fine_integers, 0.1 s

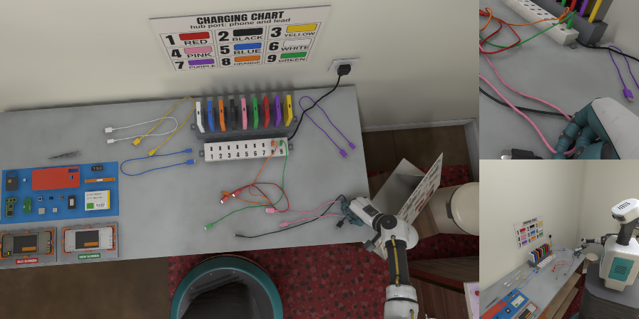R 303 -572 819, -1 30 -95, 99 14 4, 0, tips 19 39 105, 19 51 107, 7 45 63, -10 43 56, -22 42 51. Base. Camera 399 -235 2091, 16 -5 -99, -34 -94 -1
30344,-57224,81892,-19061,-22126,-3316,0,1864,3943,10542,1932,5066,10718,663,4489,6267,-976,4256,5592,-2207,4160,5089,0,0,0

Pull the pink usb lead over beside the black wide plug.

30274,-57538,81553,-19075,-22148,-3277,30,1918,5102,9914,2197,3868,9891,658,4416,6321,-986,4254,5589,-2165,4135,5112,0,3,-1
